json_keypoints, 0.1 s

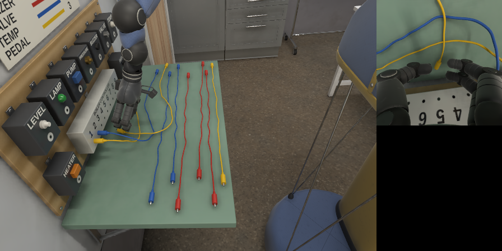R 832 -112 854, 32 8 -95, 12 98 13, 30, tips 0 -27 158, 15 26 160, -15 25 160. Base. Camera 534 523 1410, 10 -73 -67, -99 -4 -9
{"arm": {"points": [793.9, -122.0, 967.1, 828.8, -136.5, 850.6, 834.7, -87.6, 856.8], "thumb": [0.0, -26.7, 158.5], "index": [15.2, 25.7, 160.2], "middle": [-15.2, 25.1, 160.0]}, "base": [0.0, 0.0, 0.000]}

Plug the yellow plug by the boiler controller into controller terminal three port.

{"arm": {"points": [808.8, -112.0, 966.6, 826.1, -135.0, 847.4, 838.2, -86.4, 850.3], "thumb": [0.0, -26.9, 158.1], "index": [15.2, 25.9, 160.3], "middle": [-15.2, 26.0, 160.5]}, "base": [0.0, 0.1, 0.000]}
